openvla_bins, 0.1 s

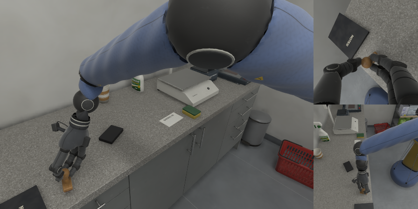R -314 230 638, -36 91 19, 20 -13 97, 20, tips 0 -21 176, 15 21 178, -15 22 178. Camera 629, 3 -85 -52

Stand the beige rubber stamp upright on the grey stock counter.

128 130 129 128 128 128 8 128 128 128 128 128 128 128 128 128
